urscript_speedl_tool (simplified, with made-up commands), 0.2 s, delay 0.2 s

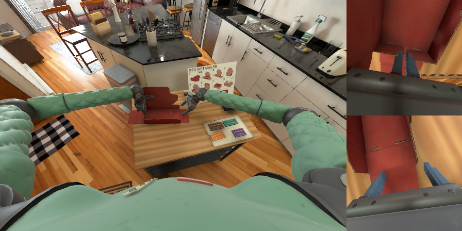R 77 739 585, -59 81 -1, -2 0 100, 90. L -223 715 544, 5 100 1, 2 1 -100, 9. Base. Head -3 54. Camera 778, 0 82 58, 100 0 0

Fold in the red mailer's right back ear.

right: speedl(in_tool([0.054, -0.083, 0.068, -0.31, -0.12, -0.20]), a=5)
right: rq_move(37)
left: speedl(in_tool([-0.003, -0.002, -0.026, 0.00, 0.00, 0.00]), a=5)
left: rq_move(205)
set_base([0.000, -0.001, 0.00])
set_head([0.00, 0.00])
